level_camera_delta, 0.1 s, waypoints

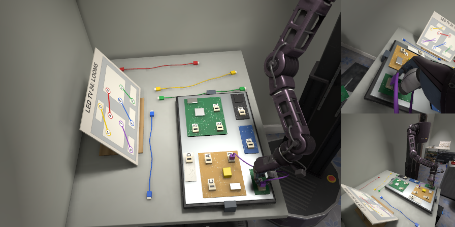R 251 959 454, 0 97 -24, -99 3 13, 6, tips 10 24 104, 15 47 106, 5 38 53, -9 36 47, -19 36 42. Base. Camera 1040, -5 78 63, 100 6 0

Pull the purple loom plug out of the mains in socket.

R500506500501499501494t504523493i503479490m500500500r501499501l501500500 B500499501
